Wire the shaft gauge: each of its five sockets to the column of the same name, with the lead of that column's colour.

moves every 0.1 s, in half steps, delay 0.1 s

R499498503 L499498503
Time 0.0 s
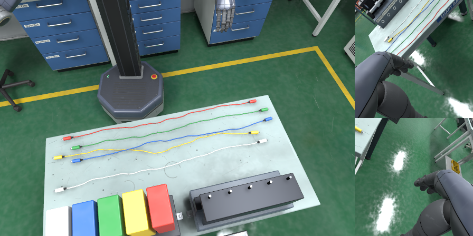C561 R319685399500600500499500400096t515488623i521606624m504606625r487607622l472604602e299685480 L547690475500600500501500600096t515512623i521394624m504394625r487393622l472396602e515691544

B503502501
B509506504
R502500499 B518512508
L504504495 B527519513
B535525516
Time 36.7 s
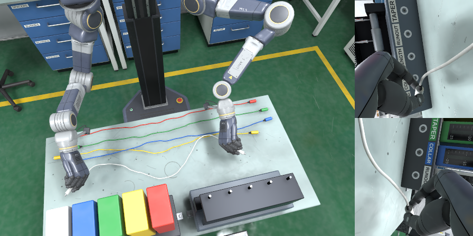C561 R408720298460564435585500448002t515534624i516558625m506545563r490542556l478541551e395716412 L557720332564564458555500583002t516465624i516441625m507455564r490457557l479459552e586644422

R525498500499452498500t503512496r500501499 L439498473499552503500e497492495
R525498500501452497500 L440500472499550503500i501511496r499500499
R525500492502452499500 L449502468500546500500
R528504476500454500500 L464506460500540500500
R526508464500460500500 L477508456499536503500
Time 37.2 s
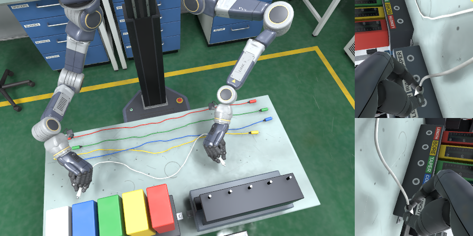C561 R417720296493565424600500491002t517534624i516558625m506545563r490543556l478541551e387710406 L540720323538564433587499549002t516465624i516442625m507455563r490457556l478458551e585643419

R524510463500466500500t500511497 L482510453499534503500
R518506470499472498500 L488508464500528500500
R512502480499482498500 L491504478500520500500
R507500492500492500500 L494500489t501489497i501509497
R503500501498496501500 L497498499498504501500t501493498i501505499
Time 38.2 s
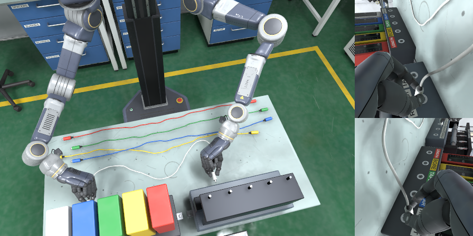C561 R423723287517564425598500522002t516534624i516558625m506545563r490543556l478541551e386700392 L534723311516564425598500521002t516465624i516441626m507455564r490458558l478459552e581650414

R505514493t501518494i503482493 L501514493t500491497i501509497m500500499r500499499l500499499
R504512495 L502510495
R503506496 L500506496
R503502496 L500502496
R502498495 L502498495
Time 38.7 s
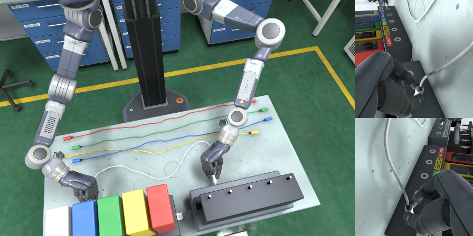C561 R424726285517564425598500522001t516535624i516558625m506545563r490543556l478541551e388700390 L534726309516564425598500521002t515465624i516442625m507455564r490457557l478458552e580653413

R502496495 L502498495
R501496493 L503498494
R501498493 L504496491t501490497i501509497m500500499r500500499l500500499
R500498491 L506498490t501488497i502511497
R500500491 L508498489t501487496i502513496
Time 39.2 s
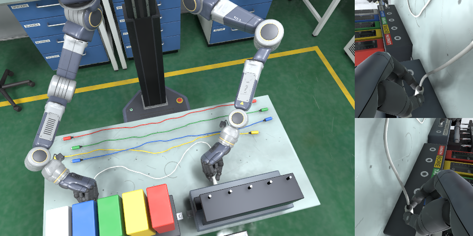C561 R425726283517564425598500522001t516535624i516558625m506545563r490543556l478541551e388698388 L534726307516564425598500521002t516465624i516442625m507455564r490457557l478458552e579653411

R500500491 Lt500485495i502515494
Lt500484494i503517493
L507500492t500482493i503518492
Li503518493
hold
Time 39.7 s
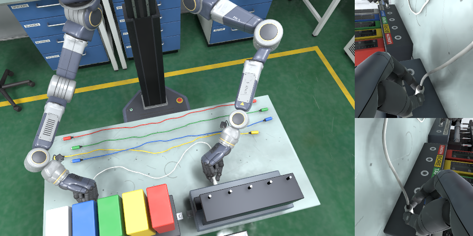C561 R425726283517564425597500522001t517535624i516558625m506545563r490543556l478541551e388697387 L535726307516564425598501521000t517464624i516442625m507455563r490457556l478458551e578653411

hold
Rt501526489i505473487m500500501r500500501 Lt501473488i505527487
R500500491t503534482i508465480 L509500491t502465482i507535480
R499500489t503535481i508464479 L511500490t502464481i507536479
R500500487t503535482r499501499 L511500487
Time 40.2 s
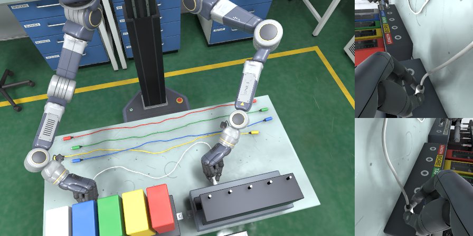C561 R425726282517564425597500522000t517536624i516558625m506545563r490543556l478541551e388697387 L535726307516564425598501521000t517463624i516443625m507455563r490457556l478458551e578653411

R501500484m500500499 L515500481
R501500479 L518500477
R499500476 L520502474499496498500
R500500473 L521502471t503465481
L519504476
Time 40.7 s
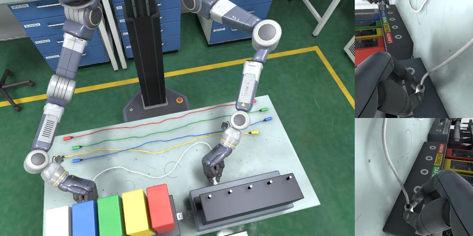C561 R425726281517564426597500523000t517537623i516558625m507545562r489543556l478541551e389695385 L535725305515565425598501520000t516462623i517442625m507455563r490457556l478458551e577654410

hold
hold
R501500493t501519493i504480492 L509502491t501481493i502520492
R502498504t499500500i500499500 L500500500t499500500i500501500
R501500506t500499500i498501500 L498500501t500501500i501498500
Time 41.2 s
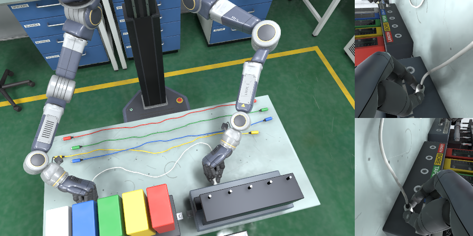C561 R425725281517564425597500523000t518536624i519558626m507545562r489543556l478541551e389696385 L535725305515565425598501521000t517462623i516442625m507455563r490457556l478458551e577654409

R501498506t499498499i495502499e491506505 L500496500t501502499i501497500
R498480510t500497499i498503499 L499480507t501502500i501497500
R498464517500502500500t499495500i498506500m500500502r500499502l500499502 L500464518t500506500i500494500m500500502r500501502l500501501
R492458529500510500500t498495501m500497504r500498505l501497503 L510456533500490500500t499506501i499496500m500501506r500501504l500500503
R488464538500518500500i499503500m500500505r500499504l501498505 L524464546500480500500l501501503
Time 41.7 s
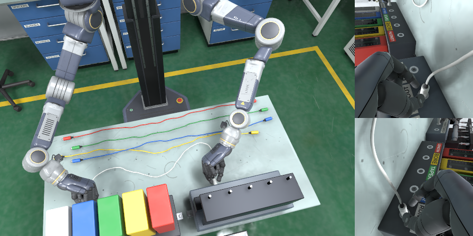C561 R425722282516564425598500521007t517531623i516563625m507545563r490543556l478541551e387698388 L535722306517564425598500522006t517467624i517437626m507455563r490458557l478459551e579649411

R486480546500532500500m500498506r501497504 L543480561500468500500t499502500i499499500m499500506r500501506l501502506
R484496551500542500500m500500507r501498504 L559496571500458500500t499501500m499500505r500501505
R483502554500548500500l500500502 L568502575500452500500i499500500m500500505r500501505l500500503
R483502554500550500500m500501503r500500502 L572504577500450500500m500500502r500500502l501500502
R483502554500550500500m500501502r499500502l500500502 L572504577500450500500m500500502r500500501
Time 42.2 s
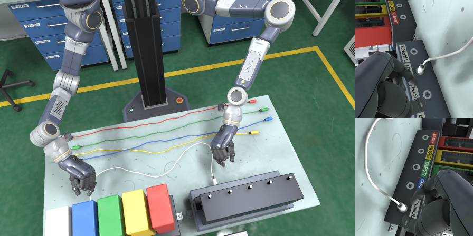C561 R419718294492564424599500490011t516528624i515566625m507543572r491539563l479539557e387709404 L549717323540564435585500552012t516472624i515434626m506456573r490459565l478461558e587640424

R480502553500550500500 L572504577500450500500r500500501
R479502554500552500500l500500502 L572504577500450500500
R478502552500552500500t499500500r500501501 L571504576502450499500e511502535
R478504552500552500500 L571504576502450499500e509498531
R477504550501552502500 L573504575499448498500e509504529
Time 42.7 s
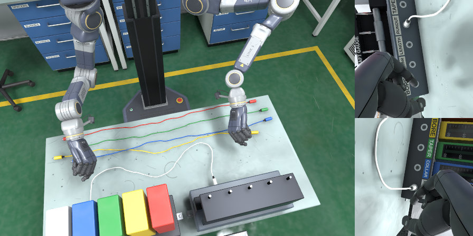C561 R413718309458564436583500445012t515528624i515566625m507544574r490540566l478539559e400720421 L569719345565565460552501585012t515472624i515434626m506456574r490460566l479461559e592641438

R475504551501552502500l501500500 L573504575499448498500
R475504551501550502500 L575502574502450499500
R476504549500550500500 L572504573502450499500
R477508543500550500500 L566508567500450500500e502516517
R483522529501546502500 L545522542500456500500e499528489
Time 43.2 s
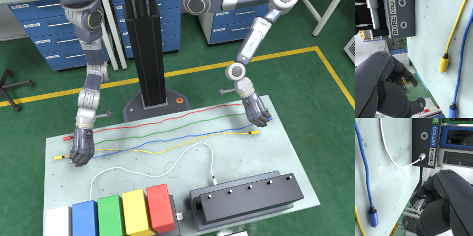C561 R406720324433565463549500413012t515528624i515566625m507544574r490540566l479539560e410723430 L591720367576565495507500600012t515472624i515434626m506456574r490460566l479461559e595643448

R490534512501538502500e497496490 L523532518502462499500e496540466
R496530500500526500500e493494486 L505530504502474499500
R497520499500516500500e494498488 L498520501499484498500
R496508502e496500493 L496508502
R499502503e496500497 L496500502500498500500
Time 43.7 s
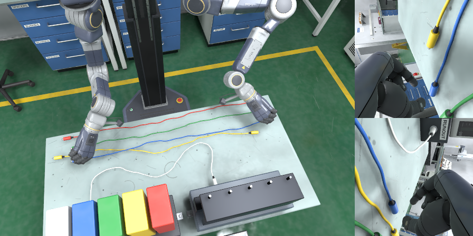C561 R403726328425564485520500402012t515528624i515566625m507544574r490540566l479539560e410723427 L597727373574565518477500597012t515472624i515434626m506456574r490460566l479461559e594651443

hold
hold
hold
hold
R498500501 L498498501
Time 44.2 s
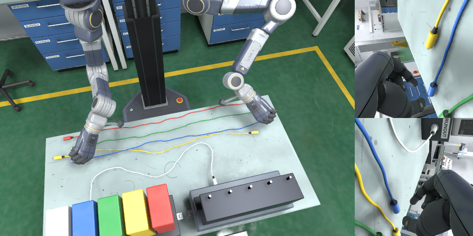C561 R404727328425564485519500402012t515528624i515566625m507544574r490540566l479539560e410723427 L597727373574565519476500597012t515472624i515434626m506456574r490460566l479461559e594652443

R498502501 L497498499
hold
hold
hold
R498510501500502500500 L499508503500494500500
R498522501500506500500 L500516504500490500500
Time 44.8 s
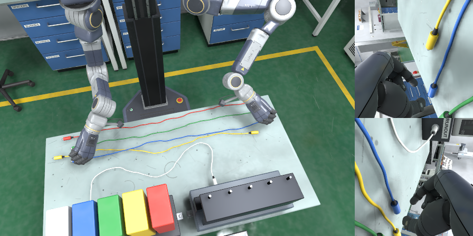C561 R403727328425564485519500402012t515528624i515566625m507544574r490540566l479539560e410723427 L597727373574565519475500597012t515472624i515434626m506456574r490460566l479461559e594652442

R498526501 L499522503500490500500
R498524501 L501524502
R497520504 L499524503500496500500
R499516503 L499518503
L498510501
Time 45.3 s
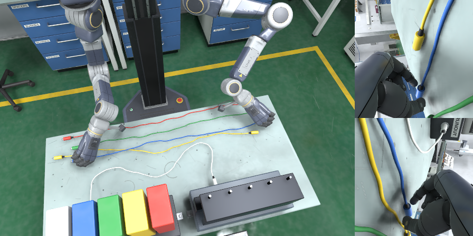C561 R403734328424564487517500401012t515528624i515566625m507544574r490540566l479539560e411723429 L597734374572565524468500595012t515472624i515434626m506456574r490460566l479461559e593657440

R498502501
Rt501500500
hold
Rt501504500i500496500 Lt500496500i500505500
Rt501505500i500495500 Lt500495500
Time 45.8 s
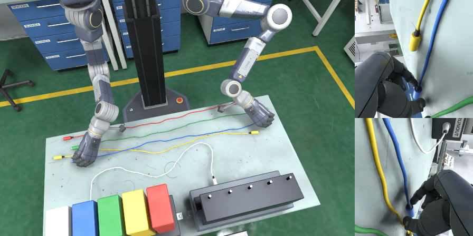C561 R403734328424564487517500401012t514528624i515566625m507544574r490540566l479539560e411723430 L597735374572565524468500595012t515472624i515434626m506456574r490460566l479461559e593659439

Li501506500
Rt500504500i500495500 Lt500496500i501507499
Rt500504500i501495500 Lt500496500i501507499
Rt500504500i501494500 Lt500496500i501507500
Rt500502499i500496499 Lt501497499i501505499
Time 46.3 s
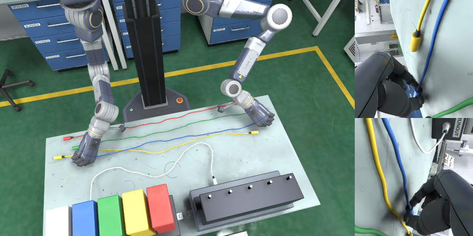C561 R403734328424564487517500401003t515534625i516560626m507544574r490540566l479539560e411723430 L597735374572565524469500595003t515467625i515440626m506456574r490460566l479461559e593659439

Rt501507498i501492497m500500498r500500498l500500498 Lt501493497i502509496m500500497r500500498l500500498
Rt501512496i502488495m500500497r500500497 Lt502488495i503513494r500500497
Rt501509497i501491497m500500497r500500497l501500497 Li502513495m500500497r500500497l501500497
R498498501t501505498i501496498m500500497r500500497 L496498502m500500497r500500497
R500484500500498500500m500500497r500500497l501501497 L496484500500504500500t501489497m500500497r500500497l501499498
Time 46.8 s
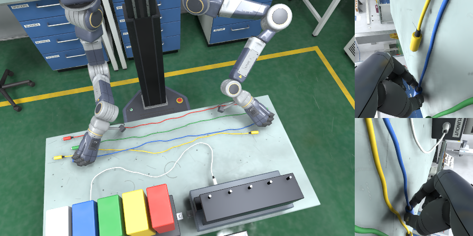C561 R403734328424564487517500401002t515534624i516558625m507544571r490540563l479539557e411723430 L597735374572565524468500595002t515465623i516442625m506456571r490460563l479461557e593659439

R504466495500494500500m500500497r500500497 L495464496500508500500t500492498i501509497m500500497r500500497l500500498e504470503
R512452489500484500500m500500497r500501498 L487448484499518498500t500495499i501505498m500500497r500500497l500500498e506452503
R521446480500472500500m500500497r500501498l500501499e486496478 L476444472500530500500i501505499m500500497l500499498
R529454474500460500500e488492486 L469452462500542500500m500500497r500499498
R533464469499452498500i500494499r500501499e489494492 L465466455500548500500i501506498
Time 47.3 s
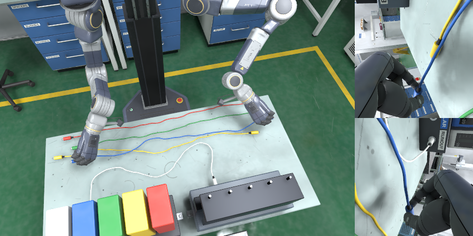C561 R407724324427564475532501405002t515534624i516559625m507544566r490541559l479541554e409723426 L594724368576565511486500599003t515466624i516441626m506456566r490460559l479460553e594650441

R533482469499450498500l500500499e488500495 L462484452500552500500r500498499
R532492470500450500500t500507498i501493498r500501499 L462492448500552500500t501492498i501508497
R532498470500450500500t500508498i501491497m500501498r499501498l500500498 L462496448500552500500t501491497m500499499r499499499l500499499
R532498470499450498500t501509498i502490497l500501498 L462496448498552501500t501490497i501510497m500499498r499499498
R532496470499450498500t501511497i502489497r500501498 L462496448498552501500t502489497i502511497l500499499
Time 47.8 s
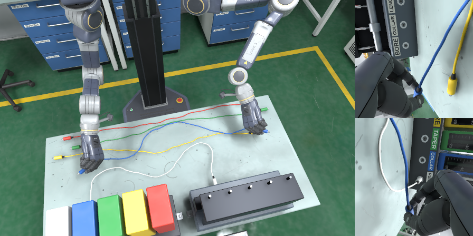C561 R418720314446564445572501430002t515534624i516558625m507545565r490542558l478541552e405722424 L583720353572565474534499594003t515466624i516442625m506455565r490458558l479459552e594642443

R532498470500450500500t501512496i502488496m500500499 L462496448498552501500t502488497i502512496l500500499
R531498468500448500500 L463494447498552501500t502488496
R531498468499448498500 L463496447500552500500
R531498468499450498500 L463498447500552500500
R530498466500450500500 L465498446498552501500
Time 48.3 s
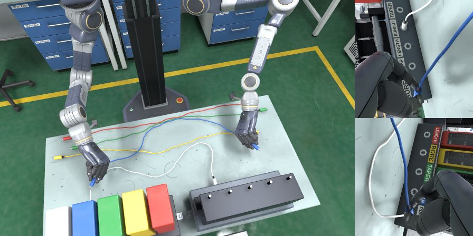C561 R428720304478564427596501471002t515534624i516558625m507545563r490543556l478542551e395717415 L572720336551564443574499567002t515466624i516442625m507455563r490457556l478458551e593641442

R530502462502452499500 L473502449498546501500
R529506460501454497500 L479506450500542500500
R524508460499460498500t501510497i502490496m500500499e483454437 L482508453501538502500
R521508462499466498500t501509498i502492497 L484508456501534502500
R516506474499476498500t500505499i500496499 L489508470498526501500
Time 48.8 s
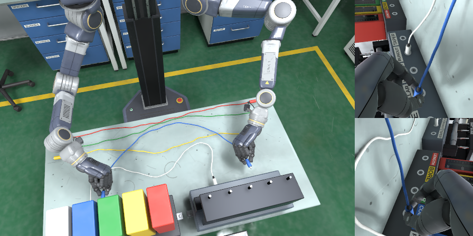C561 R436722293509565424599501512002t515534624i516558625m507545563r490543556l478542551e386706399 L565721321524565428595500532002t515466624i516442625m507455563r490457556l478458551e591649433

R509502486499486498500m499500502r500500501l500500501 L493504483498516501500t500492498i501508497m500500499
R505498497r500499501l500499501 L497498495t501495499i501505498m500501500
R501498502498498501500t500504499i501494498m500499502r500499502l501499502 Lm500501501r500500501l501500501
R499498503 L499498503m500501502l501501501
R499500503500500500500 Lt500494499m500500502r500501502
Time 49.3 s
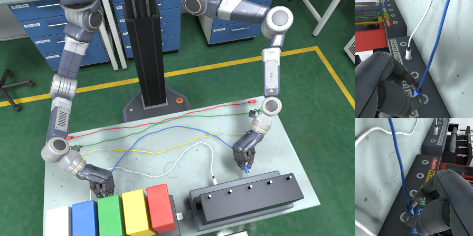C561 R438723290517564425598500522002t515534624i516559626m506544565r490542558l479541553e387702392 L564722318517564425598501522003t516467624i516442625m507456564r490457557l478458552e589654429

hold
hold
R499498503 L499500503
hold
hold
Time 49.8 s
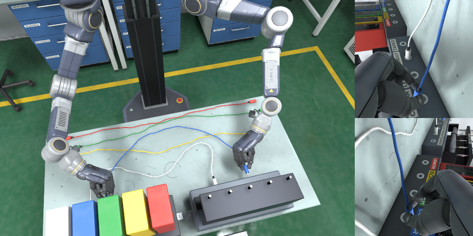C561 R439723290517564425598500522002t515534624i516559625m507544565r490542559l479541553e387702392 L564723318517564425597501522003t515466625i516442625m507456565r490458558l479459552e589654428

R499498503
L499498503
hold
R501504502t501507498i501493498 L500504500t501492497i501507498
R504512498t501508498r499501499l500500499 L501514497i501508498m500500499r500499499
R504516495t501509498i501492498m500501499r499501498l500501499 L500518496r500499498l500499499
R503514494l500501498 L500514496i501509497m500499498
R502508495 L500508496
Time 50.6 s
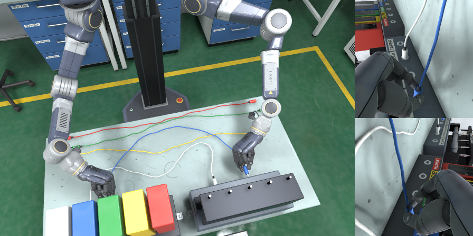C561 R439725289517564425598500522002t515535624i516559626m507544565r490543558l479541552e388702392 L564725317517564425597501522002t516466624i516441626m507456564r490457558l479459552e589656428

R500502496 L500500496
R500498496 L499498494
R502496495 L501496493
R501496493 L501498493
R501496493 L501496493
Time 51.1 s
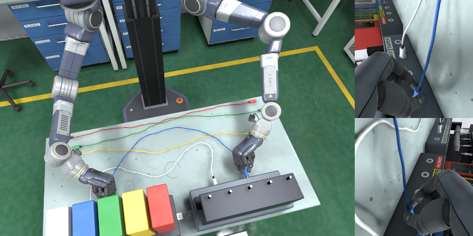C561 R440726287517564425598500522002t516535624i516559626m507545564r490543557l478542551e389701391 L564726315517564425597501522003t516466624i516442625m507455563r490457557l478458551e588657426

R500498491t500509497i502489496m500500499r500500499 L503496492t499490497
R499500489t499511496i502487495 L504498491t499489497i502511497
Rt499513495i503486495 Lt499487496i502513496
Rt499515494i503485494 L505500493499500498500t499486496i502515495
Rt499517494i503483494 Lt500484495i503517494r500499499
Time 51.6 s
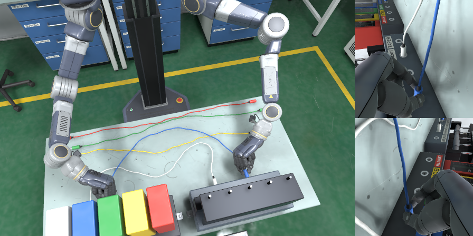C561 R440726286517564425598500522001t517535624i516558625m507545563r490543556l478542551e389700389 L564726314516564425598501522002t516465624i516442626m507455563r490457557l478458551e587658424

Rt499517494i502482493 Lt500483494i504519493
hold
hold
Li499518492
hold
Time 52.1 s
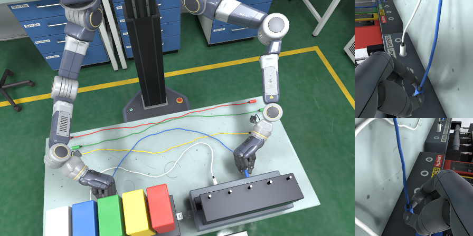C561 R440726286517564425598500522001t517535624i516558625m507545563r490543556l478542551e389700389 L565726313517564425598500522002t516465624i521442626m507455563r490457556l478458551e587658424

Rt500527488i505473487 Lt502473488i502527486r500501500
R496500493t502535482i507465480 Lt504465482i507535480
R495500491i507464479 L505500493t505464482
R496500488t502535482i507464479 L507500492t504464481i507535479
R496500484 L509500486r500499499
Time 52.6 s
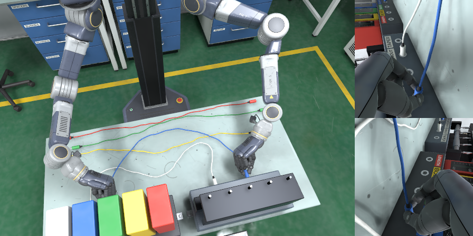C561 R440726286517565426598500522000t517536623i516558625m507545563r490543556l478542551e389700389 L565726314516564425598500522000t516464624i516443625m507455563r490457556l478458551e587658424

R497500481 L510500481
R497500477 L511500478
R497500472 L515500476
R497502472t503534482 L513502477
hold
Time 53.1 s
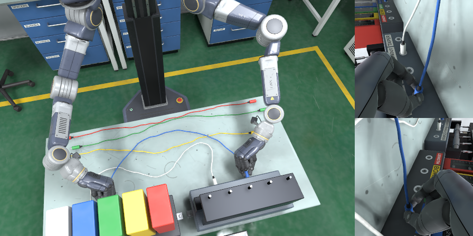C561 R440726284517565426597500523000t517537623i516558625m507545563r490543556l478542551e390698386 L565726312515565425598501521000t516463623i517442625m507455563r490457556l478458551e585659422

hold
R498500492t502527488i505472486 L503500494t503473488i505529486
R500498504t500510497i501490497 L497498504t501491497i501511497
R500498504t500499500i500501500 L497498504t500501500i500499500
R500494504t500499500i500502500 L497494504t500502500i500498500
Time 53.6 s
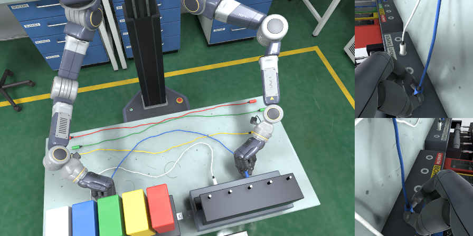C561 R440726284517564425597500522001t517536624i516558625m507545563r490543556l478542551e390699388 L565726312516564425598500522001t516464624i516442626m507455563r490457556l478458551e586658423

R497480508t500498500i500503500 L497482508t501502500i500497500
R495464516t500497500i500504500e484494504 L496468513t500503500i500496500
R485458528500508500500t499495500i499505500m500498503r500500503l500498504e475502517 L499458523500494500500t500505500i500495500m500502503r500502503l500501501
R474464536500518500500t499495500i499504500m500499507r500499504l500499503 L501460533500486500500t499504500i499496499m500501503r500501503l501502505
R459482546500532500500t499497500m500499505r500498507l501498506 L505476540500474500500i499498500m500501507r500502506l500501504
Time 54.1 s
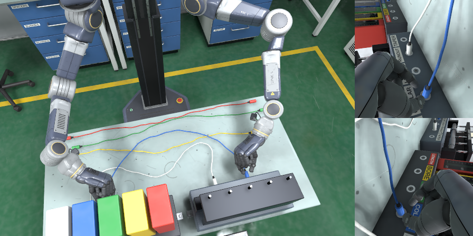C561 R438720287515564425598500519008t517531624i516563625m507544564r490542557l478541552e386700390 L565720314518564425597500524008t516469624i516437626m507455564r490457556l478459551e588652426

R447496550500542500500m500500503l501499504 L508492545500466500500t499501501i499499500m500500505r500501503l500501503
R442502553500548500500t499499500m499500502r500501503l500500503 L511502551500460500500m500500503l500500502
R440504554500550500500r500500502l500500502 L513502552500456500500m500500502r500500502
R438502555500550500500m500500502r500500502 L514502553500454500500m500500502l500500502
R438502555500550500500m500500502 L516504553500454500500r500500502
